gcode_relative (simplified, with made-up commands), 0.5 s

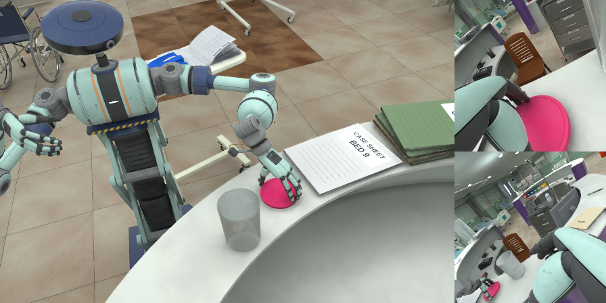R 469 -103 1424, -11 90 -41, 99 10 -4, 96, tips 15 -12 123, 21 106 124, 4 106 125, -13 107 122. L 589 468 1119, 2 0 -100, -78 -63 -1, 96, tips 16 11 123, 21 -105 124, 4 -112 123, -13 -105 122. Camera 1394 244 2011, -76 8 -65, 21 97 -12

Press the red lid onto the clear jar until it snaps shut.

T2 G91 G1 X19.4 Y-19.1 Z100.5 A-1.0 B-1.1 C-0.5 S74.1
T2 M100 (thumb) -1.4 25.0 -0.5
T2 M100 (index) 1.1 -16.3 -2.5
T2 M100 (middle) -0.1 1.6 -0.1
T2 M100 (ring) -0.4 3.4 -1.4
